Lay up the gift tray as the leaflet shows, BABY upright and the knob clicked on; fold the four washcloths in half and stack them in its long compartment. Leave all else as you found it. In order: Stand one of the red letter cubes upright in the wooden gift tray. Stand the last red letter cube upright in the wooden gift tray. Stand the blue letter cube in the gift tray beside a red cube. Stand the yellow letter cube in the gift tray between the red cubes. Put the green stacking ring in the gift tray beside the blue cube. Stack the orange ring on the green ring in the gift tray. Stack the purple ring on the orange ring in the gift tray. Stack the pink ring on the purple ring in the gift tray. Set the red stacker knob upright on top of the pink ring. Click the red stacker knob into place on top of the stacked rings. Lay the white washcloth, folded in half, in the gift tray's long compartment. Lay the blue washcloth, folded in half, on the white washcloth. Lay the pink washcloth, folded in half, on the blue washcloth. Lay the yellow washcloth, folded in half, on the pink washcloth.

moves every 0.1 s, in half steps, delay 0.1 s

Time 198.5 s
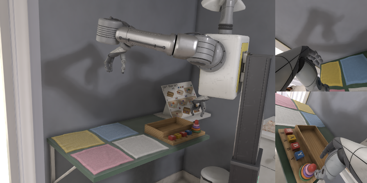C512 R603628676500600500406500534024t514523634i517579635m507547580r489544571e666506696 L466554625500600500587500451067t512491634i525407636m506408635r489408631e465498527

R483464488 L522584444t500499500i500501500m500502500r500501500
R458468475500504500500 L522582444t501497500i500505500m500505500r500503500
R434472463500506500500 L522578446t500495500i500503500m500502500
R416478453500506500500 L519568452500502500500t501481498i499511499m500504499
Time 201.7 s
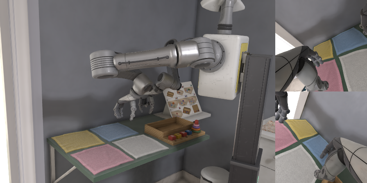C512 R512613628501600499416501554024t514523634i517579635m507547580r489544571e557520688 L484610587500600500584500446055t513484634i525413636m506413635r489413631e464529503

hold
hold
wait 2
R504500500
R506502503 L504496498
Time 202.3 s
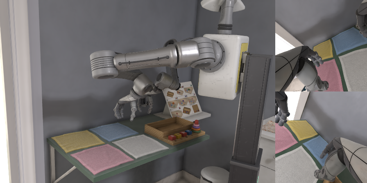C512 R510612628500600499416501554024t514523634i517579635m507547580r489544571e556520688 L484611587500600500584500446055t513484634i525413636m506413635r489413631e464530502

hold
hold
L502498500
hold
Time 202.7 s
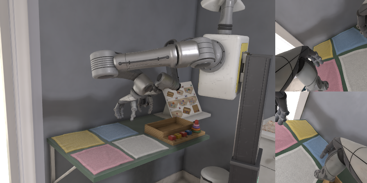C512 R511613628500600499416501554024t514523634i517579635m507547580r489544571e557520688 L484610587500600500584500446055t513484634i525413636m506413635r489413631e464529502

B500501499
B500506490
B500515474
B501525456
B502533442
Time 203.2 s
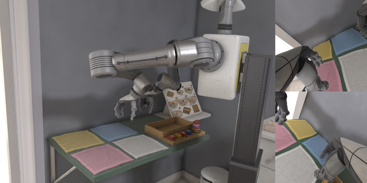C512 R512613629500600499418501557024t514523634i517579635m507547580r489544571e560520687 L485610589500600500582500443055t513484634i525413636m506413635r489413631e461529505

B502538433
B502540430
B502539432
B502535440
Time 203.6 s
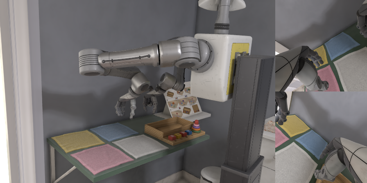C512 R519613632500600499429501570024t514523634i517579635m507547580r489544571e577520682 L485610598500600500571500429055t513484634i525413636m506413635r489413631e447529519

B501527453
B500517469
B500507486
hold
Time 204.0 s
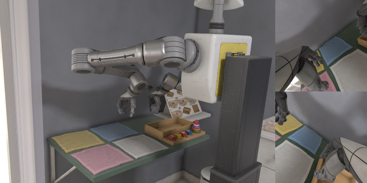C512 R524613634500600499440501580024t514523634i517579635m507547580r489544571e589520675 L486610604500600500560500420055t513484634i525413636m506413635r489413631e438529532

hold
hold
hold
hold
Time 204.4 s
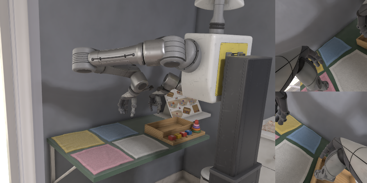C512 R526613635500600499440501580024t514523634i517579635m507547580r489544571e589520675 L487610605500600500560500420055t513484634i525413636m506413635r489413631e438529533

Rt500499500i500502501m500500501
Rt498491501i501511502m500499512r500499506
Rt497480501i503521502m499513536r499503530
Rt496472499i505528499m498546551r498533556
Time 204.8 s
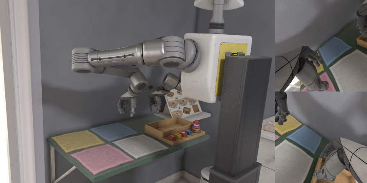C512 R525613634500600499440501580027t514521635i517583636m507546583r489543572e589520675 L486610605500600500560500420055t513484634i525413636m506413635r489413631e438529533

Rt496476497i506519498m500557540r497564552
Ri505512498m501547518r500564528
Rt499494499m501527503r502533506
Rm501513500r502515498
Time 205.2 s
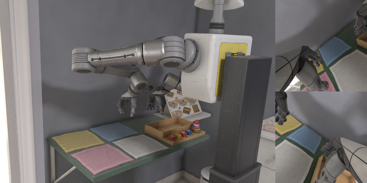C512 R525613634500600499440501580096t509492633i523610635m506600635r487598633e589520675 L486610605500600500560500420055t513484634i525413636m506413635r489413631e438529533

hold
hold
R502504500 L502502500
R502516500e500516500 L502514500e500516500
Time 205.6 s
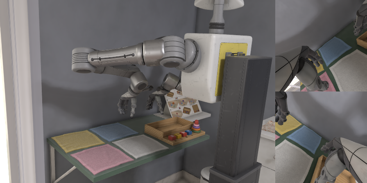C512 R525613634500600499440501580104t509490633i524612635m507612635r489613631e589520675 L486610605500600500560500420055t513484634i525413636m506413635r489413631e438529533

R501530498e500532500 L501532498e500532500
R501546498e500546500 L501546498e500546500
R502552500e500552500 L502552500e500550502
R502550500e502552500 L502550500e500550502
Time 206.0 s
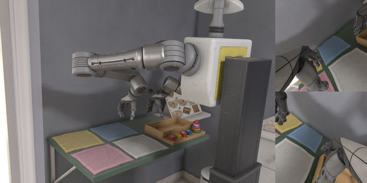C512 R525619634500600499440501580104t509490633i524612635m507612635r489613631e589526675 L486616605500600500560500420055t513484634i525413636m506413635r489413631e438535533

R502546500e502548500 L502546500e500548500
R501540498e500542500 L501540498e500544500
R501540498e500542500 L501540498e500544500
R502542500e500544500 L501542498e500544500
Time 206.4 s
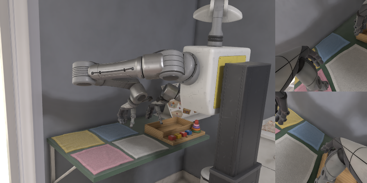C512 R525629634500600499440501580104t509490633i524612635m507612635r489613631e589536675 L486627605500600500560500420055t513484634i525413636m506413635r489413631e438545533

R502540500e500542500 L502540500e500542502
R502530500e500532502 L502530500e498536500
hold
hold
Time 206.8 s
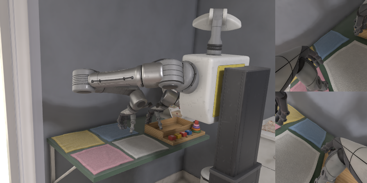C512 R525637634500600499440501580104t509490633i524612635m507612635r489613631e589544675 L486635605500600500560500420055t513484634i525413636m506413635r489413631e438553533

hold
hold
hold
E501500
